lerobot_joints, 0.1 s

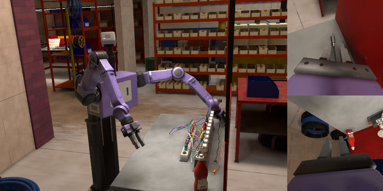R joints 153 -2 -7 120 -22 12 20, 574 -291 187, 68 -6 -73, 9 100 0, 27. L joints 107 43 13 63 -76 -55 -55, 545 652 18, 7 64 -77, 99 -10 0, 27. Torso joints 677. Base. Camera 1528 -1254 859, -66 70 -29, 73 68 -5
{"right_j1.pos": 153.3, "right_j2.pos": -2.1, "right_j3.pos": -6.5, "right_j4.pos": 120.2, "right_j5.pos": -22.2, "right_j6.pos": 11.9, "right_j7.pos": 19.5, "right_grip.pos": 29, "left_j1.pos": 107.0, "left_j2.pos": 43.3, "left_j3.pos": 12.8, "left_j4.pos": 62.6, "left_j5.pos": -76.1, "left_j6.pos": -54.5, "left_j7.pos": -55.0, "left_grip.pos": 28, "t1.pos": 676.7, "forward.pos": 0.0, "left.pos": 0.0, "turn_left.pos": 0.0}

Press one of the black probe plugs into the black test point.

{"right_j1.pos": 153.1, "right_j2.pos": -2.0, "right_j3.pos": -6.5, "right_j4.pos": 120.0, "right_j5.pos": -22.2, "right_j6.pos": 11.9, "right_j7.pos": 19.5, "right_grip.pos": 29, "left_j1.pos": 107.6, "left_j2.pos": 43.3, "left_j3.pos": 12.5, "left_j4.pos": 64.2, "left_j5.pos": -78.8, "left_j6.pos": -52.4, "left_j7.pos": -56.0, "left_grip.pos": 29, "t1.pos": 676.9, "forward.pos": 0.0, "left.pos": 0.0, "turn_left.pos": 0.0}
